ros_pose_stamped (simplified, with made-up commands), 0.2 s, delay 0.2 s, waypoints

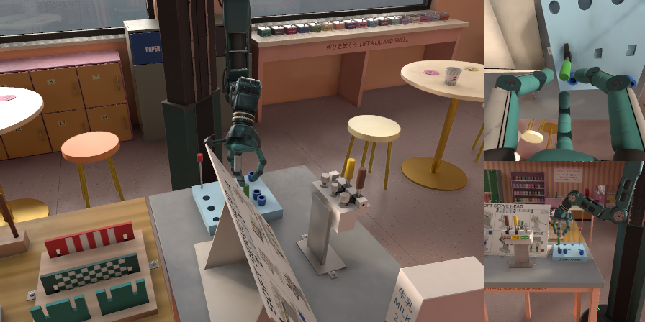R 292 -307 151, 10 -4 -99, -21 97 -6, 34, tips 0 -25 153, 22 13 152, -22 13 153. Base. Camera 750 -1090 750, -44 74 -52, 86 51 0
pose: {position: {x: 0.2921, y: -0.3068, z: 0.1506}, orientation: {x: -0.110, y: 0.993, z: -0.027, w: 0.046}}
gripper: {position: 0.0341}
thumb: {thumb_x: 0.0000, thumb_y: -0.0254, thumb_z: 0.1526}
index: {index_x: 0.0220, index_y: 0.0127, index_z: 0.1523}
middle: {middle_x: -0.0219, middle_y: 0.0126, middle_z: 0.1525}
base: {forward: 0.0000, left: 0.0000, turn_left: 0.000}

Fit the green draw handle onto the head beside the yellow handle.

pose: {position: {x: 0.2952, y: -0.3078, z: 0.1200}, orientation: {x: -0.114, y: 0.992, z: -0.027, w: 0.046}}
gripper: {position: 0.0243}
thumb: {thumb_x: 0.0000, thumb_y: -0.0204, thumb_z: 0.1526}
index: {index_x: 0.0180, index_y: 0.0107, index_z: 0.1523}
middle: {middle_x: -0.0179, middle_y: 0.0096, middle_z: 0.1525}
base: {forward: 0.0010, left: 0.0000, turn_left: 0.000}
